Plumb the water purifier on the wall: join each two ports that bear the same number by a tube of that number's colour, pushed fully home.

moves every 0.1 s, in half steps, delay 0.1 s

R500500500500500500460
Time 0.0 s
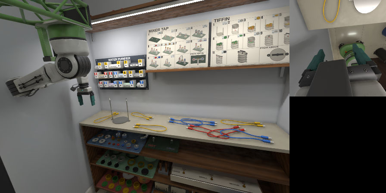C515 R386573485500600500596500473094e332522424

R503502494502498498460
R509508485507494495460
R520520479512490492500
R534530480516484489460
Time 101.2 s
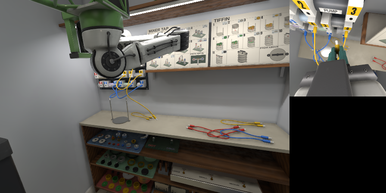C515 R474512503511581558599494490014e542479422

R448560570505538507500e430518589
R471564568503526507500e450530562
R494554554501514504500
R503534537
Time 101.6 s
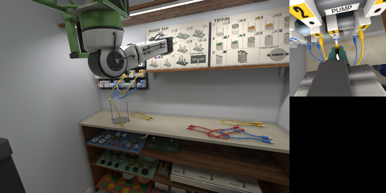C515 R464525519521581555593499464014e526483443

R505518517
hold
R502500500
hold
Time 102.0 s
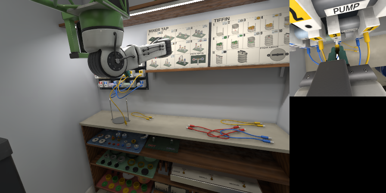C515 R464528521521580556593500465014e525485444

hold
R500500498
hold
hold
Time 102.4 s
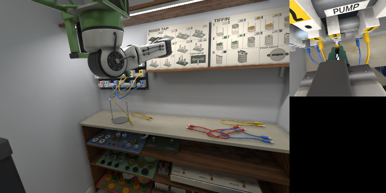C515 R465528521521580555594500465014e525485444

hold
R503498505
R504496509
R506498513
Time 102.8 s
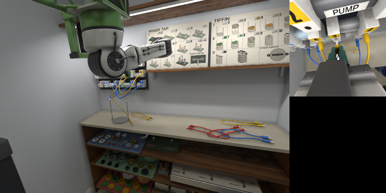C515 R465528522521581555593500465014e526485444

R507498516
R509500518
R508498520
R514498525500502500500
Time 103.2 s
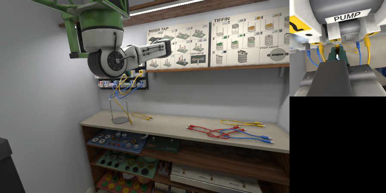C515 R466527524521581555594500465014e525486444

R516498523500500502500
R519498528502500500500
R521500530504502499500
R518500526
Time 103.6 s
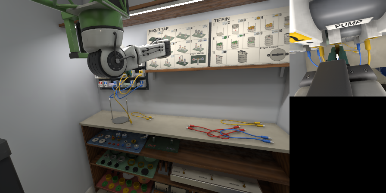C515 R467527526519583552594500466014e524486445

R516498523
R510498514509502496500e503494496
R503500505511502496500
R504500503
